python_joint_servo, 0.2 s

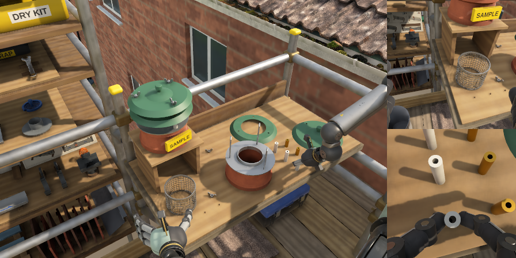R joints 92 49 -123 122 -65 -51 -90, 516 -301 68, 54 -24 -80, -35 -93 4, 11, tips 0 -15 145, 23 90 139, 0 14 146, -23 90 139. L joints -1 47 37 116 -72 -5 155, 560 402 304, 81 -43 -40, -47 -88 0, 126, tips 0 76 145, 23 -74 147, 0 -74 147, -23 -74 147. Torso joints 737. Base. Camera 107 667 1052, 59 -51 -63, -68 -74 -4
right.servo_j([1.613, 0.855, -2.144, 2.126, -1.129, -0.891, -1.566])
right.gripper.move(0.011)
right.move_thumb(0.000, -0.015, 0.145)
right.move_index(0.023, 0.090, 0.139)
right.move_middle(0.000, 0.014, 0.146)
right.move_ring(-0.023, 0.090, 0.139)
left.servo_j([-0.020, 0.826, 0.641, 2.025, -1.260, -0.085, 2.701])
left.gripper.move(0.126)
left.move_thumb(0.000, 0.076, 0.145)
left.move_index(0.023, -0.074, 0.147)
left.move_middle(0.000, -0.074, 0.147)
left.move_ring(-0.023, -0.074, 0.147)
torso.move(0.737)
base.move(0.000, 0.000, 0.000)

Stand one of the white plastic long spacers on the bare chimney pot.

right.servo_j([1.656, 0.854, -2.117, 2.162, -1.215, -0.851, -1.502])
right.gripper.move(0.000)
right.move_thumb(0.000, -0.004, 0.141)
right.move_middle(0.000, -0.002, 0.140)
